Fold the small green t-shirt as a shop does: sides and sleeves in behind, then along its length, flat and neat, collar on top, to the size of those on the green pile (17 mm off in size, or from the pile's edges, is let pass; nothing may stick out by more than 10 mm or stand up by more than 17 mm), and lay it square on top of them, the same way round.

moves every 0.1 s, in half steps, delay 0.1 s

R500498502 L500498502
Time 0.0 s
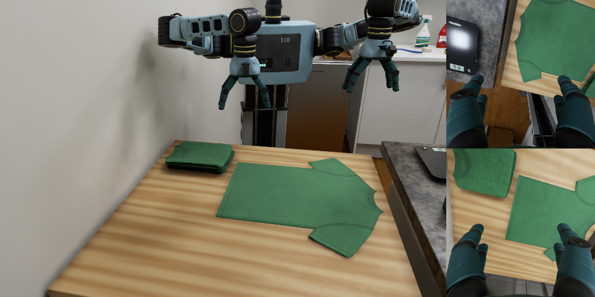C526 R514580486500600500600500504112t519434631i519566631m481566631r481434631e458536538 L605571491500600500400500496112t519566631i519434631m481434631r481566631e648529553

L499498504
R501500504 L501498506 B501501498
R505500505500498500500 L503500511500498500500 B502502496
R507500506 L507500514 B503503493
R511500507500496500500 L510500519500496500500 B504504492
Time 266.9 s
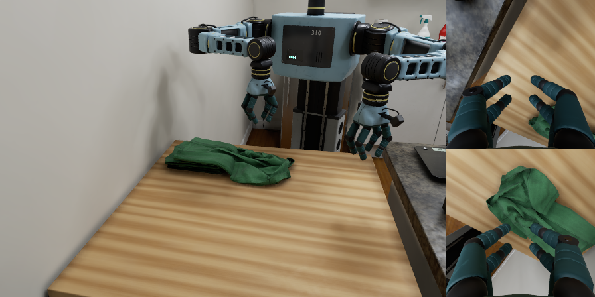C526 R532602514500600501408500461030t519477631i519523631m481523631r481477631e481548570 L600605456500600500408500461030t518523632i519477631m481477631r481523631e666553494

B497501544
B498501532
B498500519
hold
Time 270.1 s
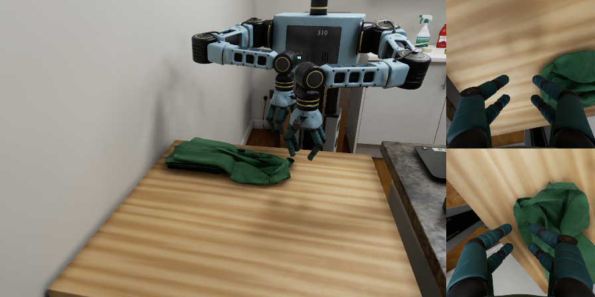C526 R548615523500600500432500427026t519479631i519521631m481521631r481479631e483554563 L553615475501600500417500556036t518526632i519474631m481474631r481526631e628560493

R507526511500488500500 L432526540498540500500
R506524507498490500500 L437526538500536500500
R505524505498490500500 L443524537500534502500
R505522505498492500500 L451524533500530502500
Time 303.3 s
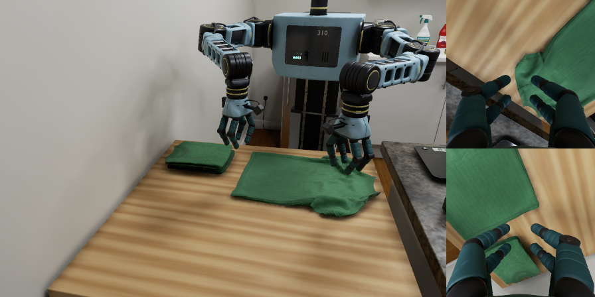C526 R508607482500600500432500427032t519476631i519524631m481524631r481476631e490545556 L576607441500600500454500589031t518524631i519476631m481476631r481524631e634553491

B530483505
B538479505
B542477506
B540478506
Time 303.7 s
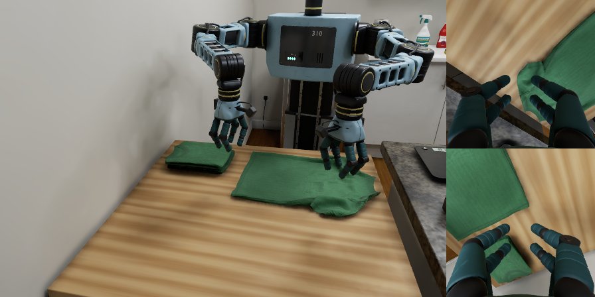C526 R498608472500600500433500426032t519476631i519524631m481524631r481476631e477545544 L566607432500600500453500588032t518524631i519476631m481476631r481524631e621554482

B533481505
B522487503
B510494501
hold
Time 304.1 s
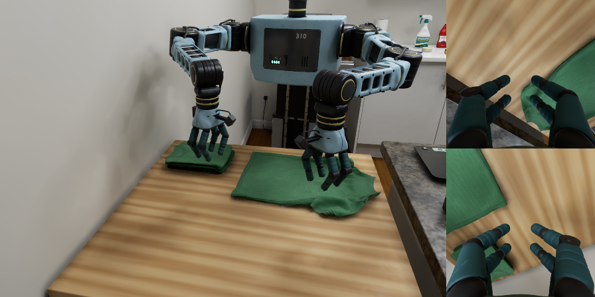C526 R488608463501600500434501425032t519476631i519524631m481524631r481476631e468544538 L556607423500600500452500588032t518524631i519476631m481476631r481524631e615553476

hold
hold
hold
hold
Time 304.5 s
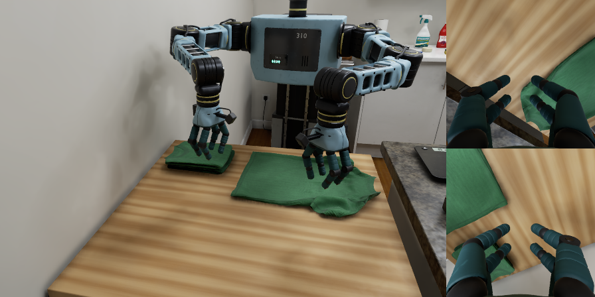C526 R489607463500600500434500425032t519476631i519524631m481524631r481476631e468545537 L558607424500600500452500588032t518524631i519476631m481476631r481524631e614553476

hold
hold
hold
hold
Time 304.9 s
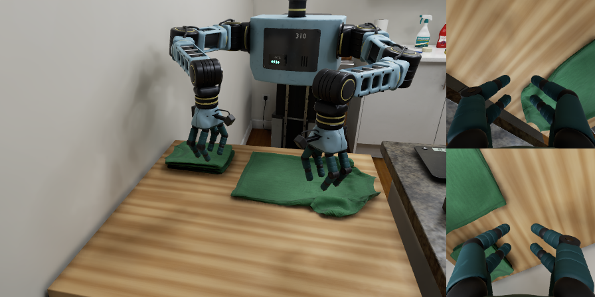C526 R488607463500600500434500425032t519476631i519524631m481524631r481476631e468545537 L557607424500600500452500588032t518524631i519476631m481476631r481524631e614553476

hold
hold
R511502504500494500500 L509502512500506500500t500499500r500499500
R526506506500490500500 L517506521500514500500t500494498i500507498m500508498r500492498
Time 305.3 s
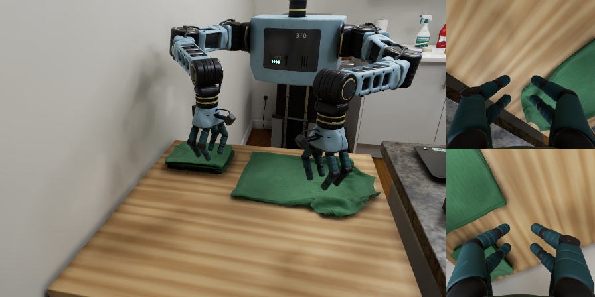C526 R488607463500600500434500425032t519476631i519524631m481524631r481476631e468545537 L557607424500600500452500588032t518524631i519476631m481476631r481524631e614554476

R541510507500484500500 L527512531500522500500t500497500i500503500m500503500r500497500
R549514508500480500500 L533516536500528500500t500493498i500510497m500510497r500489497
R553518509500476500500 L535520539500532500500t500501501i500500501m500499501r500501501
R553524509500474500500 L536524541500534500500r500502501
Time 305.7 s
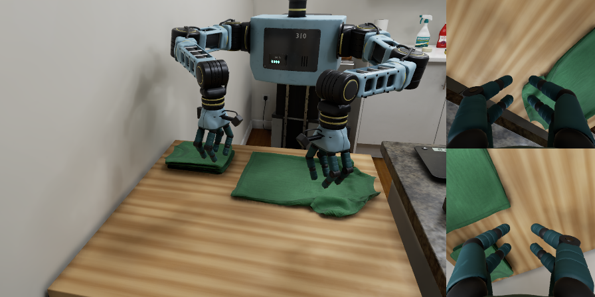C526 R494609464500600500440500420032t519476631i519524631m481524631r481476631e470545536 L561609428500600500463500593020t518519630i519482629m481482630r481517630e622555476

R554530511500472500500 L534530542502536500500i500496502
R554534511500472500500 L534534542502538500500
R550536511500470500500 L531538538502540500500
R547538510498470498500 L529540537500540500500
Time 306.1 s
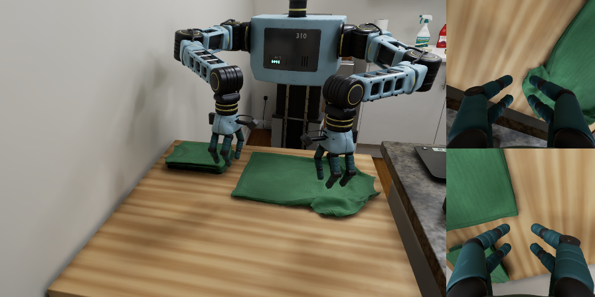C526 R503614465500600501453500412032t519476631i519524631m481524631r481476631e473548534 L566614434500600500483500598025t518521631i519479631m481479631r481520631e631557478

R541540511498470498500 L526542533500540500500
R536542513500472498500 L523542530500538500500
R529544512500474500500 L518542525502536500500
R525544513500476500500 L515542521502532500500
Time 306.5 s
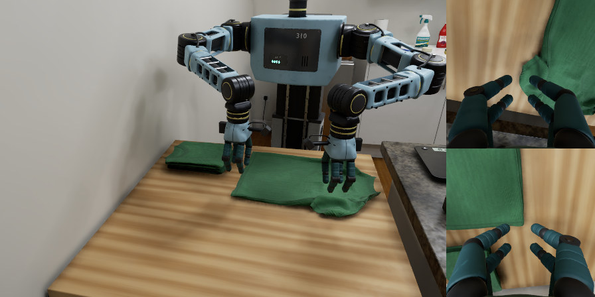C526 R510621466500600500468500405032t519476631i519524631m481524631r481476631e475551533 L571621439500600499504501600026t518521631i519479631m481479631r481520631e636560480

R519542510500480500500 L512540518500528500500
R514536509500482500500 L508536517500524500500
R508524508500488500500 L505524513500516500500
hold
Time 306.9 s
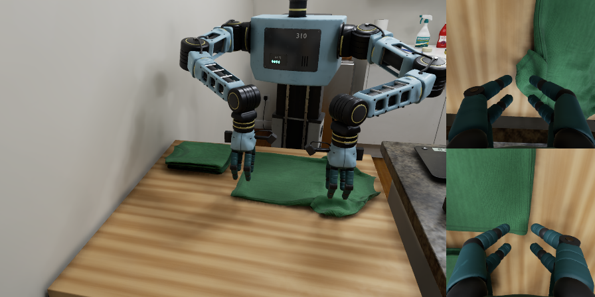C526 R512627467500600500478500402032t519476631i519524631m481524631r481476631e476554532 L572627441500600500519500598026t518521631i519479631m481479631r481520631e638561480

hold
hold
hold
R500506500t500502500i500497500m500497500r500503500 L498506500t500499500i500501500m500501500
R499512496t500506499i500491498m500490498r500510498 L498512498r500499500
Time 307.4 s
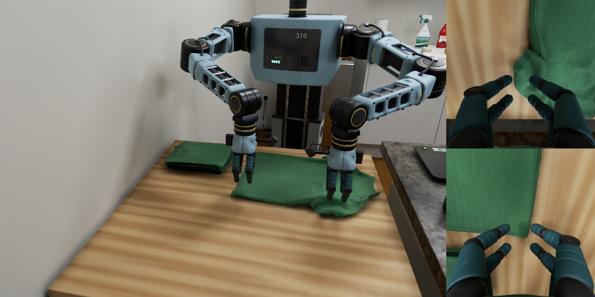C526 R513628467500600500481500402032t519476631i519524631m481524631r481476631e476554532 L573628442500600500522500598026t518521631i519479631m481479631r481520631e638562481

R499520494t500503499i500497499m500496499r500504499 L498520498t500496499i500506498m500506498r500493498
R496526493t500508498i500488497m500488497r500512497 L498526498t500499500i500501500m500501500r500499500
R496530493t500502500i500498500m500498500r500502500 L498530498
R499532494t500506499i500491498m500492498r500508498 L498532498
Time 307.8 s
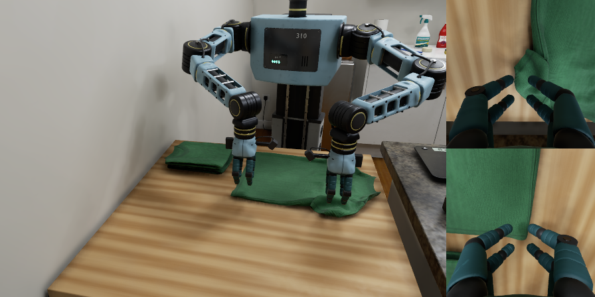C526 R513632466500600501481501402018t519482630i519516629m481516629r481484629e479557531 L572632441500600500522500598020t518519631i519482630m481482630r481517631e637563481

R499534496t500497501i500505502m500506502r500495502 L498532500
R500534500t500497501 L498534502
R498534502 L498532502
R498532502t500498501 L498530502
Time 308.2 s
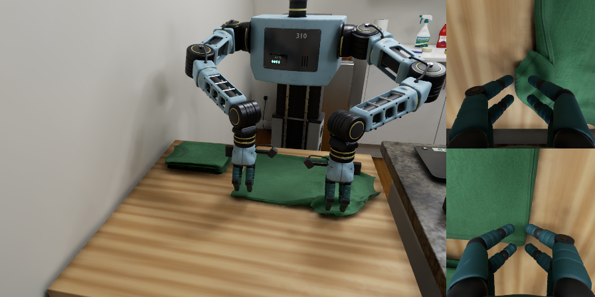C526 R513637465500600501481501402020t519481630i519517630m481518630r481482630e481560531 L572637441500600501522500598022t518519631i519481631m481481631r481519631e635566481

R498530502 L498526502
R498524502 L498522502
L500514502
hold
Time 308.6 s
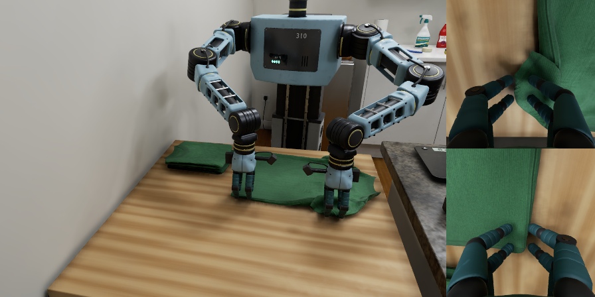C526 R513642465500600501481501402024t519480631i519519631m481520631r481481631e482562531 L572642441500600500522500598022t518519631i519481631m481481631r481519631e634567481

hold
L499500504
hold
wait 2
R498500502
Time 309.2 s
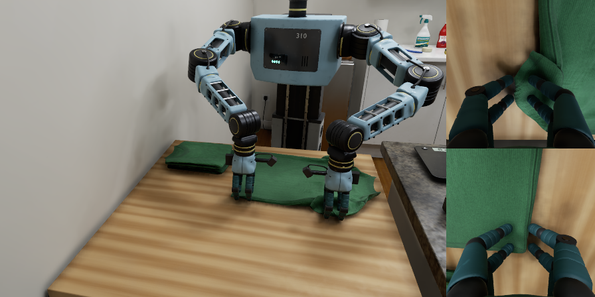C526 R513643465500600500481500402024t519480631i519519631m481520631r481481631e482562531 L572643441500600500522500598022t518519631i519481631m481481631r481519631e634567481

R498502502 L500500502
L500504502
R501504504 L498506502
R501506504 L498508502
L498508502
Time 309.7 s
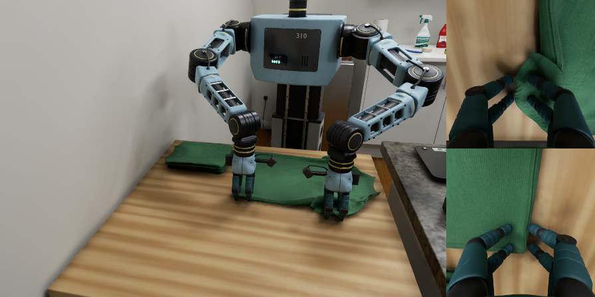C526 R513643465500600500481500402024t519480631i519519631m481520631r481481631e482562531 L572643441500600500522500598022t518519631i519481631m481481631r481519631e634568481

R498506502r500499500 Lr500501500
hold
Rr500498501 L500506502t500501500
Lr500502501
Rt500498500
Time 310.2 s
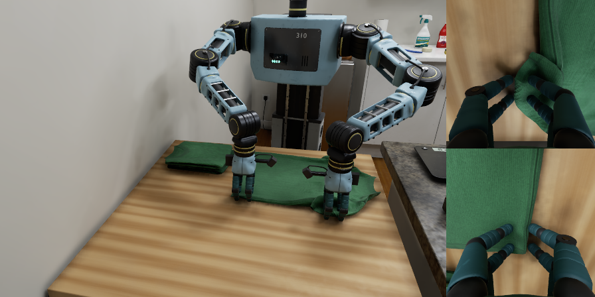C526 R513643465500600501481501402023t519481631i519519631m481520631r481481631e483563531 L572643441500600500522500598022t518519631i519481631m481481631r481518630e634568481

Rr500497501 Lt500502501
hold
R498506502t500498501 Lr500503502
Rt500499501r500498501 Lr500502501
Rt500506499i500490497m500489497r500510497 Lt500495498i500509497m500509497r500493498
R499506504t500513496i500479492m500479492r500521492 L499506504t500489496i500518493m500518493r500483494
R499506506t500518492i500472486m500472486r500528486 L499506506t500483493i500527488m500526488r500474489
R499504506t500516493i500477488m500477488r500523488 L501504506t500484494i500523489m500523489r500477489
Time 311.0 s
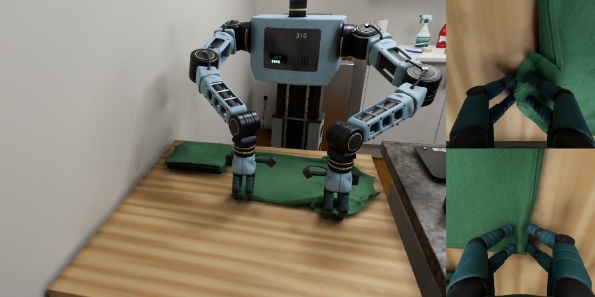C526 R513644465500600501481501402004t519488628i519508627m481509628r481492627e483563531 L572644441500600500522500598005t518512628i519491628m481491628r481511628e634568481

Ri500483491m500481490r500519490 L502502508t500488495r500480490
R500502508i500484492 L502502508i500516491m500519490
R500504508 L502504508t500488495i500517491
R500504508 L502506508m500520490
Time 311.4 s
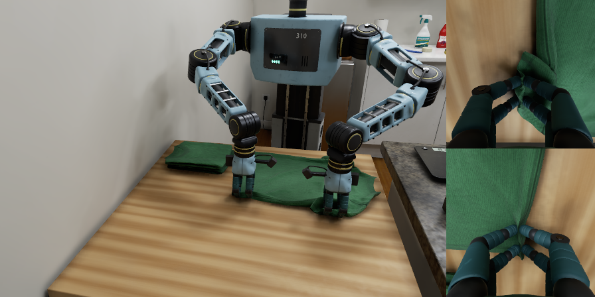C526 R513644466500600500481500402000t519490628i519505626m481508627r481493627e482563531 L572644441500600500522500598000t518510628i519494627m481492627r481509628e635568481

R500504508m500480490 L502506510i500518491
R500506508 Lr500480489
R500506508 L502506508i500518490
Lt500487494r500479489
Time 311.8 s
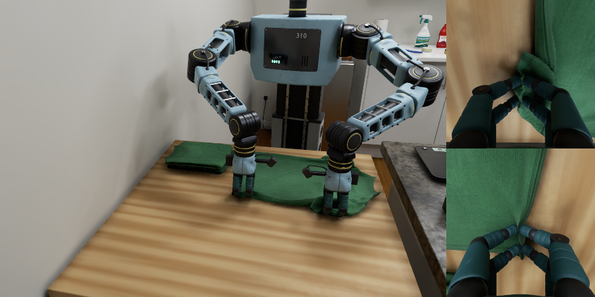C526 R513644467500600500481500402000t519490628i519505626m481508628r481492627e481563531 L572644442500600500522500598000t518509628i519494627m481492628r481509628e635568481

Rt500512495i500483491 Li500518490
hold
Lm500521489
hold
Rr500520489
R499504504 L501508504
hold
Rm500480489
Rt500512495
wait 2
L503502503500498500500
R498502502m500479489 L502496502500494500500
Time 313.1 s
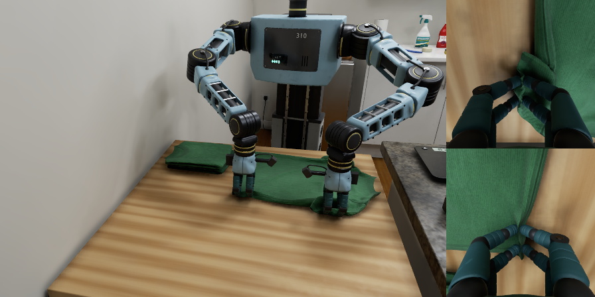C526 R513644467500600500481500402000t519490628i519506627m481508628r481492628e481563531 L572644442500600500522500598000t518509628i519494627m481492628r481509628e635568481

L502488502500492500500
R498498502 L502482500500490500500
Rt500513495 L502476498500488500500i500519490
R498496502r500521489 L501474494500486500500r500478488
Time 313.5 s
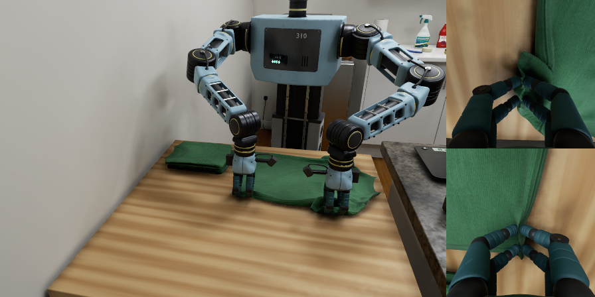C526 R513644467500600500481500402000t519490628i519506627m481508628r481492628e481563531 L573642442500600500517500599000t518510628i519494627m481492628r481509629e636567481

R498494502t500513494i500482490 L502474491500484500500
R498492502t500513494i500481490 L504474489500484500500
R500490502m500478488r500522488 L505474485500484498500t500486494i500519489
R500490502 L506476480500484498500m500521488
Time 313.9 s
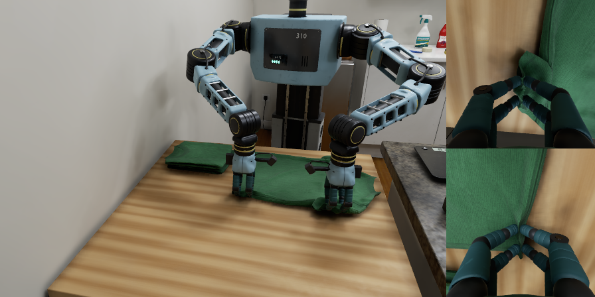C526 R513643467500600500481500402000t519490629i519506628m481508629r481492628e480562531 L573638440500600500508500600000t518510629i519495628m481492628r481509629e636566481

R500492502i500480489 L507478476500484498500
R498492502t500514493 L508482474500484500500
R498492502 L508486472500482500500t500486493
R498492500 L508490472498482500500r500477487
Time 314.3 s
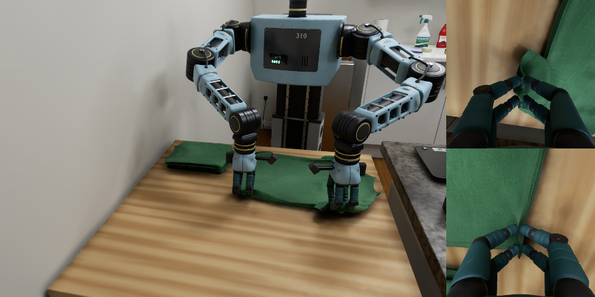C526 R513642467500600500481500402000t519490629i519506628m481508629r481492629e480561531 L575635436500600501499499600000t518509629i519494628m481492628r481509629e635565480

R498492500 L508494474498484500500
R498492498 L509498477498486500500
L510502479500486500500
R500494500 L510504481500488500500
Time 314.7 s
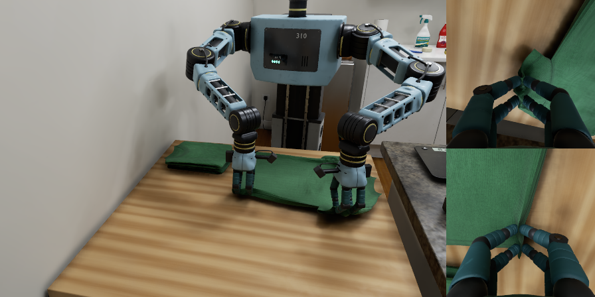C526 R513641466500600500481500402000t519490629i519506628m481508629r481492629e480561531 L576635432500600500492500600000t518509629i519494628m481492628r481509629e634564480

R500494500 L508504482500488498500
R498494500 L507504484498490498500
L504502491
hold
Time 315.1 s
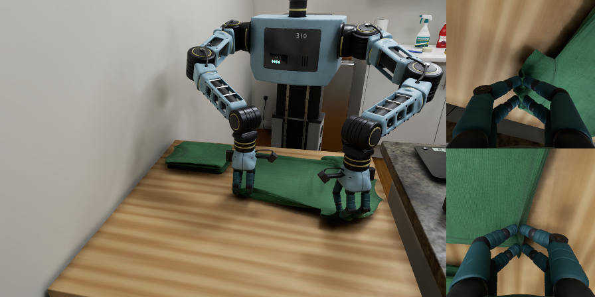C526 R513640466500600500481500402000t519490629i519506628m481508629r481492629e481561531 L577636428500600500485500599000t518509629i519494628m481492628r481509629e632565480

hold
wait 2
R499496504 L501490504500502500500
R499494504 L501480506500506500500
R499490504 L502472510500508500500
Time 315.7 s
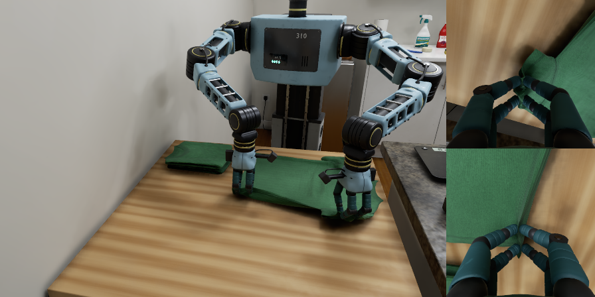C526 R513640466500600500481500402000t519490629i519506628m481508629r481492629e480560531 L578635428500600500485500599000t518509629i519494628m481492628r481509629e633564480

R499490506500502500500 L503468512500510500500
R500488508 L503466516500512500500
R500488508 L504466520500514500500
R500488510498502500500 L506466525500514500500
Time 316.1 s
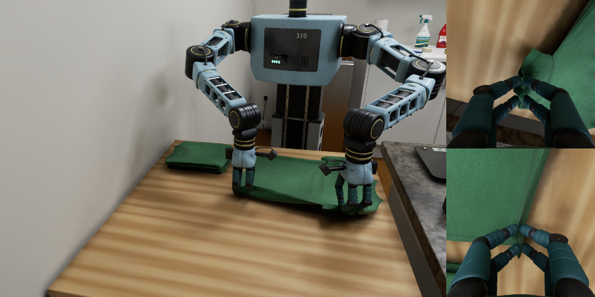C526 R513638466500600500480500402000t519490629i519506628m481508629r481492629e479560531 L578630430500600500492501600000t518509629i519494628m481492628r481509629e636562480

R501490512 L505466530500516500500
R501490514500504500500 L508468537502516500500
R501490514 L509470541502518500500
R502490516 L510474547502518500500
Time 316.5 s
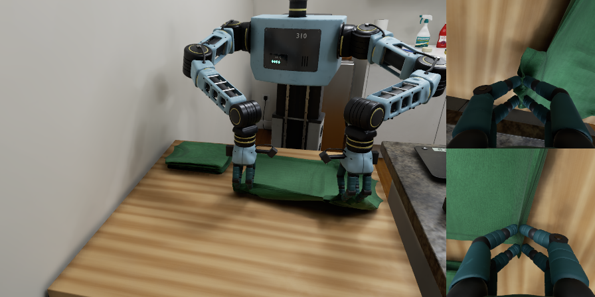C526 R513637468500600500479500402000t519490629i519506628m481508629r481492629e478558532 L580625435500600500501500600000t518509629i519494628m481492628r481509629e640561481

R502490516500502498500 L513478548500518500500
R500492518 L512480553500518500500
R500492518500504500500 L514482554500520500500
R500494520500504500500 L513486557502520500500
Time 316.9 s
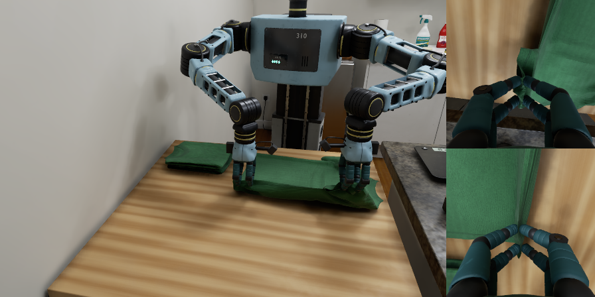C526 R513635470500600500478500403000t519490629i519506628m481508629r481492629e475558533 L582622442500600499511501599000t518509629i519494628m481492628r481509629e646559483

R500496520 L515492556502520500500
R500498520 L515496558502520500500
R500498520500504500500 L515500558500520500500
R500498520 L515502560500520500500
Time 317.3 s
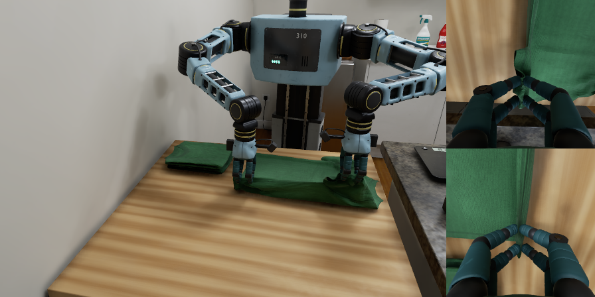C526 R514635473500600500476500403000t519490629i519506628m481508629r481492629e473557534 L584621451500600499522501598000t518509629i519494628m481492628r481509629e652558486

R500498520500504500500 L514502561502520500500
R500500520 L514504561502522500500
R500500520500502500500 L513508559502522500500
R500502520500502500500 L515512556500520500500
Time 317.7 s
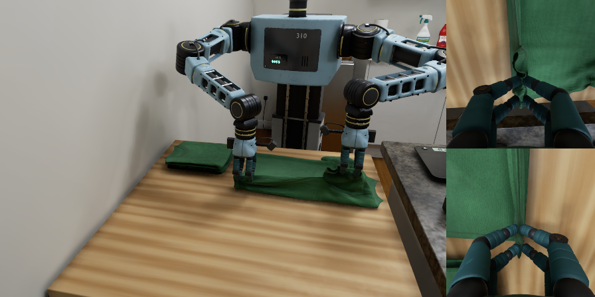C526 R514635476500600500474500403000t518490629i519506628m481508629r481492629e471557535 L586622460500600500533500594000t518509629i519494628m481492628r481509629e657558490

R500502520500504500500 L514516554500520500500
R500504520 L514520552502518500500
R500504518 L511522551502520500500
R500506516500502500500 L510524547502518500500
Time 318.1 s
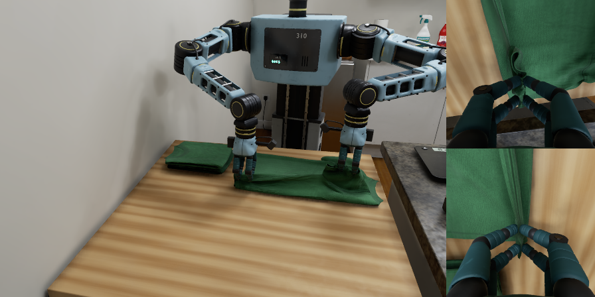C526 R514635478500600500473500404000t518490629i519506628m481508629r481492629e470556536 L588624468500600500542500591000t518509629i519494628m481492628r481509629e660558492

R500506516500504500500 L510526545500518500500
R502508516 L509528541500518500500
R501508514 L508530537500518500500
R501508512500502500500 L507532531500516500500
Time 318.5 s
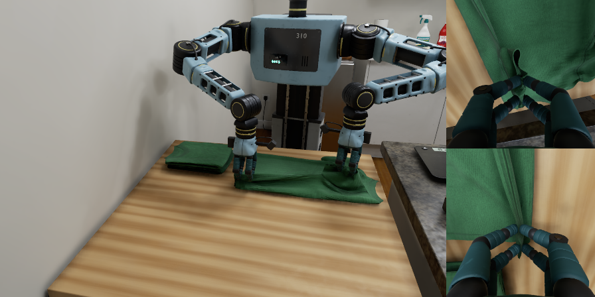C526 R514637480500600500471500404000t518490629i519506628m481508629r481492629e469557537 L590629475500600500552500585000t518509629i519494628m481492628r481509629e663559495

R500508510 L505532523500514500500
R500510508500502498500 L504532520500514500500
R499510506 L503532516500512500500
R499510506500502500500 L503530514500512500500
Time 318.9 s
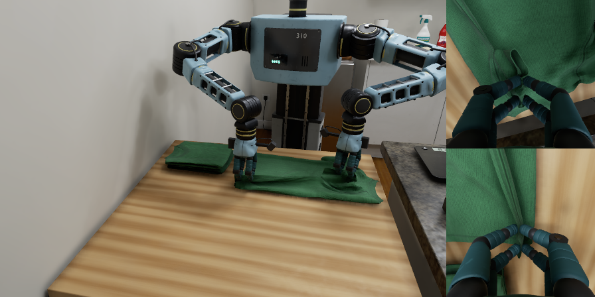C526 R515638481500600500471500404000t518490629i519506628m481508629r481492629e469557537 L591634478500600500558500581000t518509629i519494628m481492628r481509629e663560495

R499508504500502500500 L502528510500510500500
hold
L501510504
L499502504
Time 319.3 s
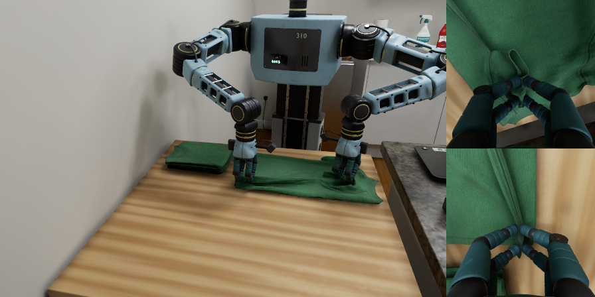C526 R515640482500600500470500405000t518490629i519506628m481508629r481492629e469558537 L591638479499600500562500578000t518509629i519494628m481492628r481509629e663561495

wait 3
Rt500511495i500485492m500483491r500517491 Lt500489495i500515492m500517491r500482491
Rt500508497i500489495m500486494r500513494 Lt500492497i500511495m500513494r500486494
Rt500507498i500491496m500488495r500511495 Lt500493498i500509496m500511495r500488495
Rt500502499i500498499m500495498r500504498 Lt500498500i500502499m500504499r500495498
Rt500494501i500509502m500506501r500493501 Lt500506501i500492502m500494501r500505501
Rt500492502i500512503m500510502r500490502 Lt500509502i500488503m500490503r500509502
Rt500491502i500513503m500511502r500489502 Lt500509502i500487503m500489503r500510502
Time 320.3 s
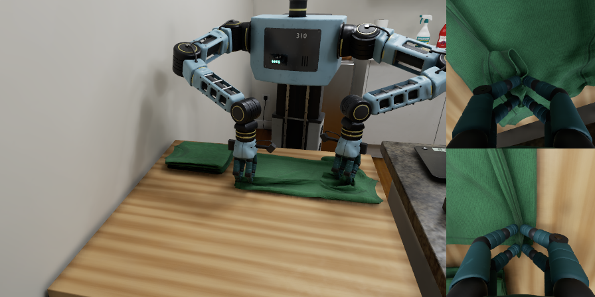C526 R515640482500600500470500405005t518488630i519509629m481510629r481490629e469558537 L591639479499600500562500578004t518512630i519491629m481490629r481511630e663561495

Rt500496501i500508502m500507501r500493502 Lt500505501i500492502m500493502r500507501
Ri500503501r500497501 Lt500501500i500497500m500497500r500503500
hold
R499500504t500498500i500502500m500502500r500498500 Lt500502500i500498500m500498500r500502500
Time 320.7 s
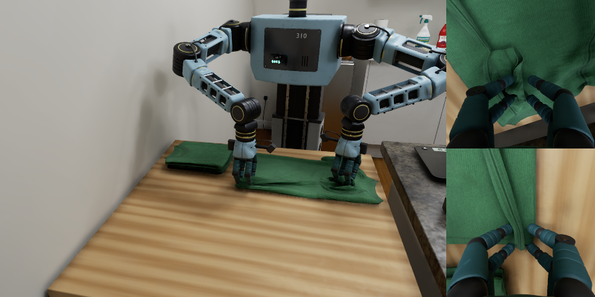C526 R515640482500600500470500405021t518482631i519518631m481518631r481482631e469558537 L591639479499600500562500578020t518518631i519482631m481482631r481518631e663561495

Lt500502500i500498500m500498500
hold
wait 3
R501498504 L501500506502500498500
R502498510502500500500 L507502511503500497500
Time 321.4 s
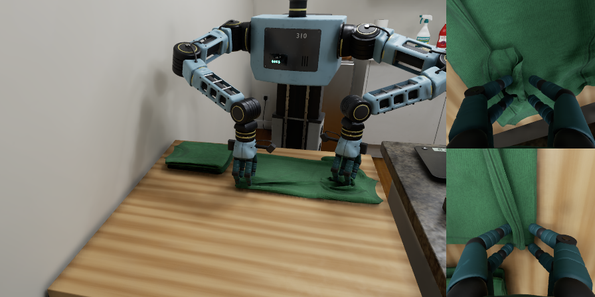C526 R515640482500600500470500405025t518480631i519520631m481520631r481480631e469558538 L591639479500600500562500578024t518520631i519480631m481480631r481520631e663561495

R503500514506500499500 L510504516505500497500
R502500518508500498500 L513504520507500494500
R504500520510500498500 L513502522507500494500
R504500520509500496500 L515502523507500494500
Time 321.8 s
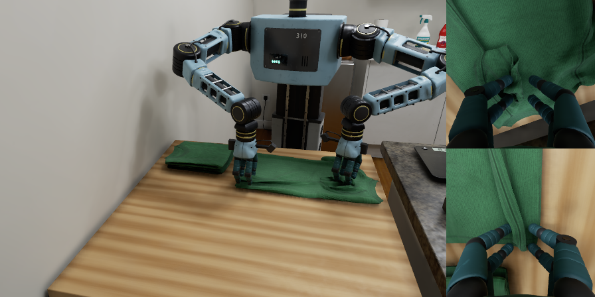C526 R515640484501600504470504405025t518480631i519520631m481520631r481480631e469559538 L593639482502600504562496578024t518520631i519480631m481480631r481520631e663561496

R504500520507500496500 L516500525507500494500
R505500521507500496500 L516500525507500494500
R505500523508500498500 L516498527507500494500
R505498523510500498500 L516498527507500494500
